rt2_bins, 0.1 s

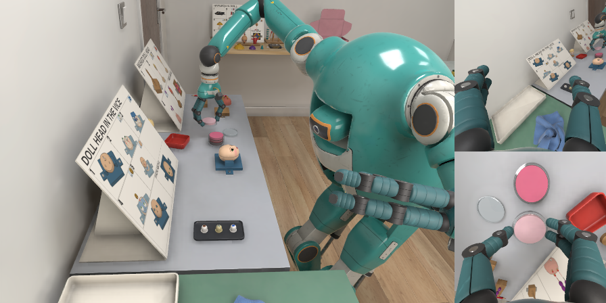R 345 -434 819, 1 0 -100, 97 24 1, 52, tips 0 -36 145, 12 33 147, -12 32 146. L 413 412 1118, 62 -79 -7, -73 -54 -41, 126, tips 0 75 145, 12 -74 147, -12 -74 147. Base. Camera 676 667 1346, -30 -81 -50, -94 33 3

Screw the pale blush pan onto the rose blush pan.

0 128 128 128 128 128 130 180 128 128 128 128 128 128 128 128 128 128 128 128 128 128 128 0 128 128 128 128 128 128 128 128 128 128 128 128
